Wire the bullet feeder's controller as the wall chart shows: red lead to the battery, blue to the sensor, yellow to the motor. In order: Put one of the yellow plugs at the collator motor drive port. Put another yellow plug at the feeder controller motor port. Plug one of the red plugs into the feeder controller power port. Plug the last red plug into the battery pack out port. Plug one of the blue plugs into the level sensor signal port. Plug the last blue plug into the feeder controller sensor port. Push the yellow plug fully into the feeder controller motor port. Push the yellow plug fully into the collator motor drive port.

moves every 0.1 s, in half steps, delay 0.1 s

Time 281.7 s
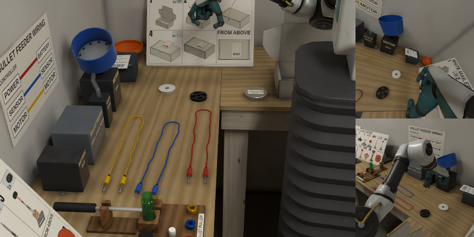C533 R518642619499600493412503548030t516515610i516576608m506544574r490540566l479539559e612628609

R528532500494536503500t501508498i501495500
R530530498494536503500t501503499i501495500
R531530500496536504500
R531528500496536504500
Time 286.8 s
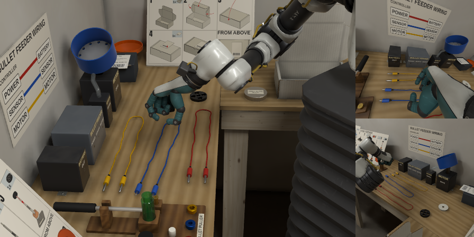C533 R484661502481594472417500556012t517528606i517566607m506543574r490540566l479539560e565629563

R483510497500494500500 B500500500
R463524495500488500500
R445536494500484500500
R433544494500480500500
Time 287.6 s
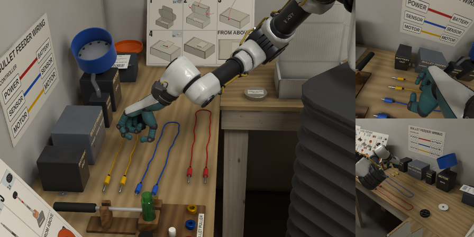C533 R463676502488594468407501536012t517528606i517566607m506543574r490540566l479539560e558631558

R467574485499468501500
R484568485500472500500
R496556485501476501500
R498542487500482503500
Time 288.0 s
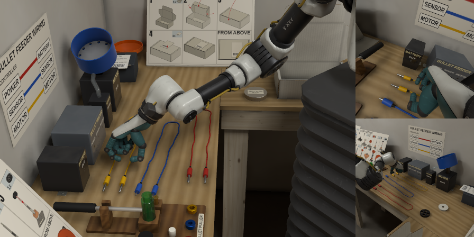C533 R457691499495594466401501515012t517528606i517566607m506543574r490540566l479539560e556637549

R501522493499490501500
R501506496
hold
R501498499
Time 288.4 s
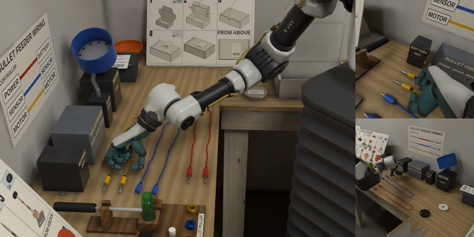C533 R457695498497594466400500509012t517528606i517566607m506543574r490540566l479539560e556639546

hold
hold
hold
R501496501
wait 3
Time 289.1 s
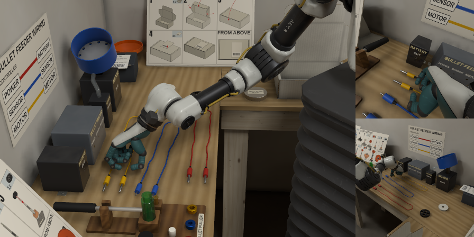C533 R457695498497594466400500509012t517528606i517566607m506543574r490540566l479539560e556639547

R498502484
R495508470
R494512469
R497512477503500500500
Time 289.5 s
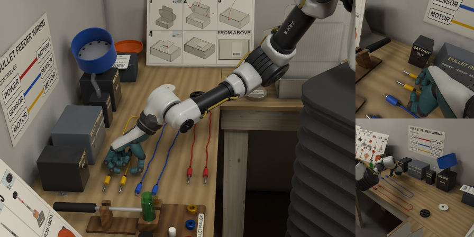C533 R456696495497594466400500509012t517528606i517566607m506543574r490540566l479539560e556641543

R498512487
R500512494
R500514497
R501514499
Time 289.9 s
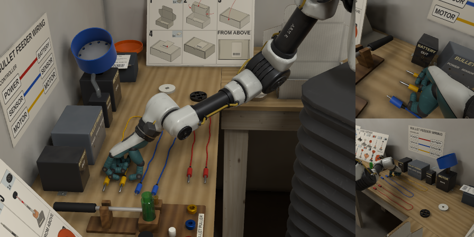C533 R456700493497594467400500509012t517528606i517566607m506543574r490540566l479539560e556643538

R501512499
R501508499
hold
Rt500499501
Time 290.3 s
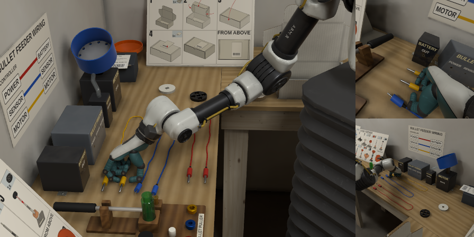C533 R456701493497594467400500509012t517528605i517566607m506543574r490540566l479539560e556644537

hold
Ri500500501
Rt500499502
hold
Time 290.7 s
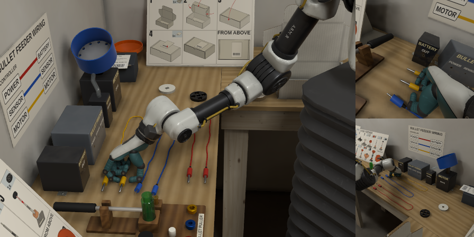C533 R456701493497594467400500509012t517528605i517566607m506543574r490540566l479539560e556644537

Ri500501501
hold
hold
hold
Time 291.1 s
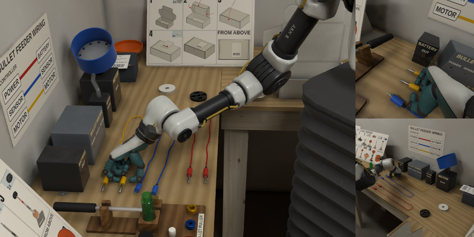C533 R456701493497594467400500509012t517528606i518566608m506543574r490540566l479539560e556644537

Rt500502502i500497501
Rt500504501i500495500
Rt500505500
Ri501495500
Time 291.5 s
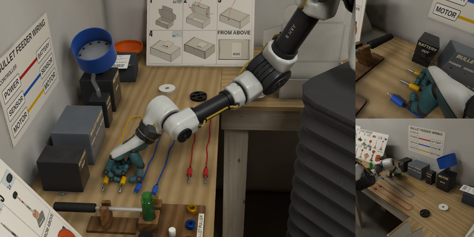C533 R456701493497594467400500509009t518529606i518563608m506543574r490540566l479539560e556644537

Ri501495500
hold
Rt499497500i500495500
Rt500501500i500498499l500500499
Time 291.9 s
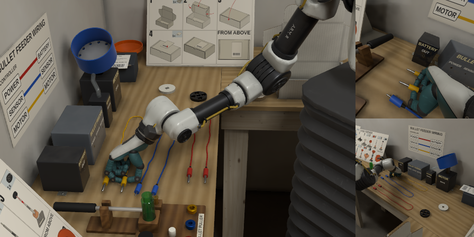C533 R456701493497594467400499509004t518532606i519559608m506543574r490540566l479539560e556644537

Rt500505498i501495497m500500497r500500497l500500498
Rt501510496i502492495l501500497
R503504500m500500497r500500497l501501497
R503486500500502500500t500509497i501490496m500500497r500500497
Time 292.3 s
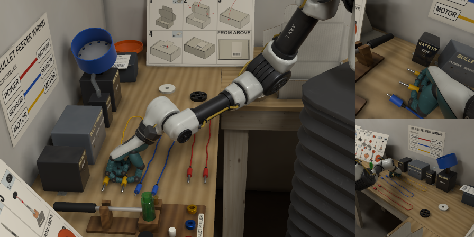C533 R456702493497594467400499509001t518534605i519557606m506543572r490540564l479539557e556644537

R503464500500506500500m500500497r500500497l501501498
R501452499500514503500t500506498i501492497m500500497r500500497l500500498
R503456500501524504500t500503499i501495498m500500497r500500497l500500498
R504466501501532504500m500500497l500500498
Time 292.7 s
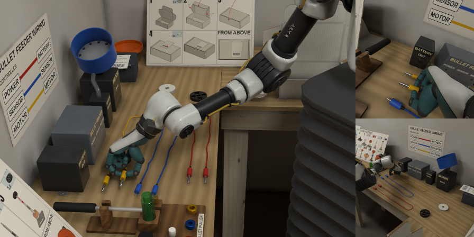C533 R456695493493594467401499516001t518534606i519557608m506543568r490540560l479540555e557643539

R504468501501536504500t501504497i501494496m500500497r500501497l500501498
R504468501501538504500t501506496i501493495m500500497l500501498
R503468500503540506500t501507496i502492495m500501498l500501498
R504470504503540506500t501508496i502491495m500501498r500501499
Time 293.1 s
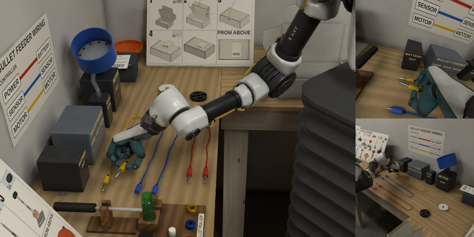C533 R456689494482594471409495540001t518534606i518557607m506544564r490541557l478541552e559645535

R504470507503540506500t501509496i502490495m500501499l500501499
R504470515504540504500t501508496i501491495r500501499
R505472524504540504500t501509495i501490494r499501499
R506478548503538503500i501490495r499502499
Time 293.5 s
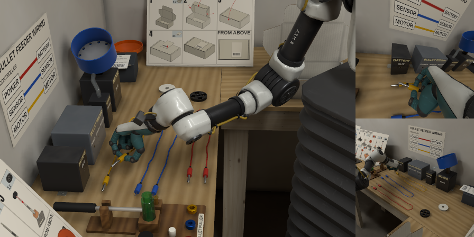C533 R456683497472594480424491565002t518534606i520557608m506545563r490542556l478542551e561648529

R509484573503534503500
R511490597503530503500t501506497i501492496
R513494610503526503500t500503499i500495498
R511496614504524501500i500496498
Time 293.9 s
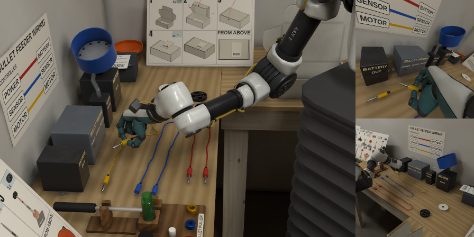C533 R458681513466593488442489580002t518534606i519557608m506545563r490543556l478542551e560646535

R513496613504524501500t500503498
R511496612504524501500i501495497
R510496610504524501500
R510496610504524501500
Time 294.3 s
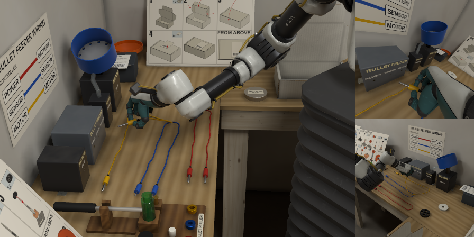C533 R460681537463593496456486589002t518534606i519558608m506545563r489543556l478542551e559634555

R511496612504524501500
R511496612503522500500
R510496613503524500500
R510494613504524501500
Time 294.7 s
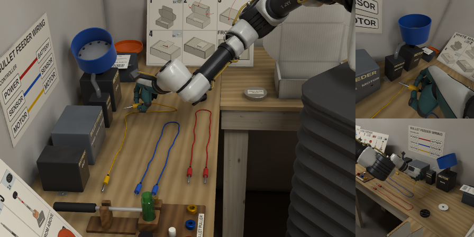C533 R462681561463593504471484594002t518534606i519557608m506545563r489543556l478542551e555616571

R510494613504524501500t501505497i501494497
R511496609504524501500t501506496i501493496
R508496603503524500500t501507496i501492495
R500502578503520500500t501508496i501491495
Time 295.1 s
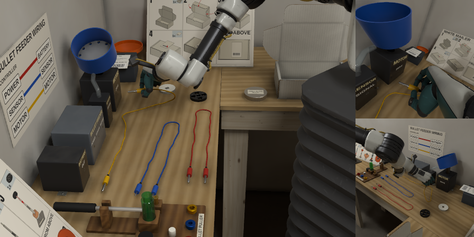C533 R464681584463592513488481598002t518534606i519557608m506545563r489543556l478542551e547596578

R489510548504518501500t501509495i501490494
R489522526503518500500
R487526516503516500500i502490495
R480532506503516500500
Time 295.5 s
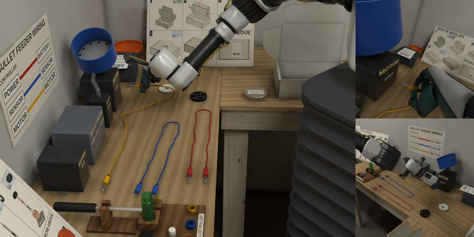C533 R462684595465592519501480598001t518534605i518557607m506545563r489543556l478542551e549606575

R480532497503514500500
R489520492
Rt501508496i502491495
R501496496t500504498i501494497
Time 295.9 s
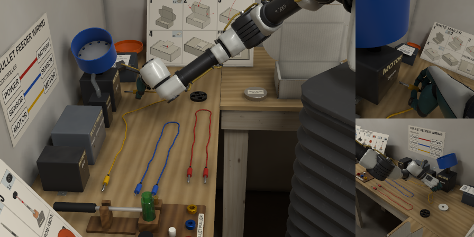C533 R459690596466591523508479597001t518534605i519557608m506545563r489543556l478542551e549621564

Rt500502499i500495498
hold
hold
Rt500503498
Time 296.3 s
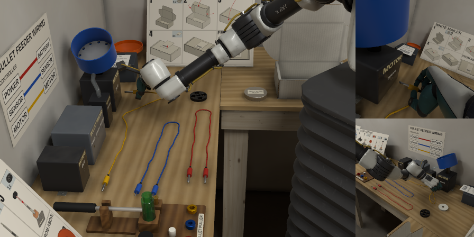C533 R459690596466591523508479597002t518534606i518558608m506545563r489543556l478542551e549622564

R500494497500502500500
hold
hold
hold
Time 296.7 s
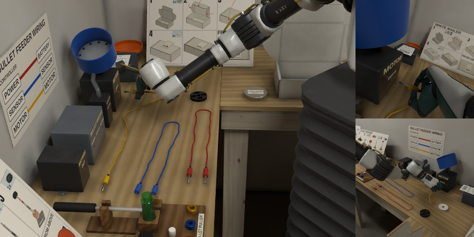C533 R458690596466591523509479597002t518534606i518558608m506545563r489543556l478542551e548622563

R492498500
R480500500
R477500500
R480498497
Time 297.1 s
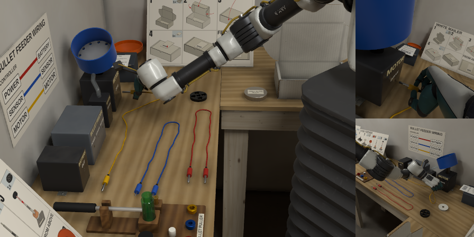C533 R456690596466591523509479597002t518534606i518558608m506545563r489543556l478542551e547623561

R482496499
R482494499
R487494499
hold
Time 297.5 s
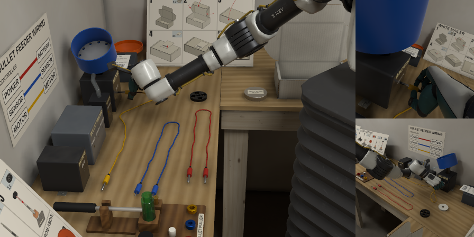C533 R452690596466591523509479597002t518534606i518558608m506545563r489543556l478542551e543625556

hold
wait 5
R497496497t500505497i502492496r500500501
R490496496t500507496i502491495
R487496496t500509496i502489494
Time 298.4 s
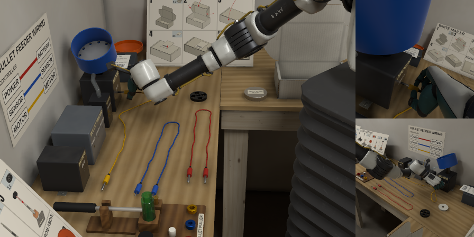C533 R451690596466591523509479597002t518534606i518558608m506545563r490543556l478542551e542626555

R487494496r500500499
R487492496t500511494i502487493
R484494496t501513493i503486492
R486496497t502515492i503484490
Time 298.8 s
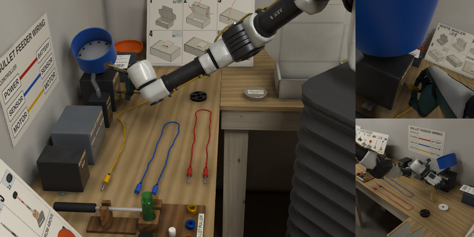C533 R449690596467591523509479597001t517534606i519557608m506545563r490543556l478542551e540627552

R489494494t502517491i502482488
R496494496t502518489i504481487
R503494497t503519489i505480487
R504496499
